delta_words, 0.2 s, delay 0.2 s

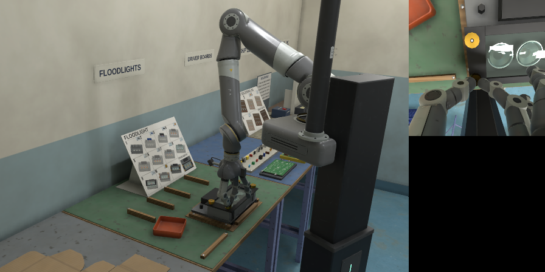R 125 716 1422, 1 100 1, 60 -1 80, 2, tips 0 -14 176, 30 96 176, 0 12 179, -30 96 176. Base. Camera 830, 1 31 95, 100 -4 0

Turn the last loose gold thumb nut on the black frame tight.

R down 2 near 3 cw 54 close 2t500519491i500498501m500471484r500498501 B500500500
